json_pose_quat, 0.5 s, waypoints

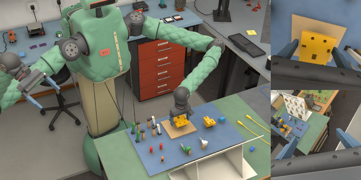R 576 -550 550, 63 38 -67, 47 -88 -6, 110. L 684 115 73, 0 1 -100, -23 -97 -1, 94. Base. Camera 1599 -787 1395, -64 42 -65, 58 81 -4
{"right": {"position": [0.576, -0.550, 0.550], "rotation": [0.124, -0.889, -0.212, -0.386], "gripper": 0.110}, "left": {"position": [0.684, 0.115, 0.073], "rotation": [0.006, -0.993, 0.118, -0.001], "gripper": 0.094}, "base": [0.000, 0.000, 0.000]}

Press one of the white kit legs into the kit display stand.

{"right": {"rotation": [0.124, -0.889, -0.213, -0.386]}, "left": {"position": [0.683, 0.113, 0.094], "rotation": [0.001, -0.992, 0.129, -0.005]}}
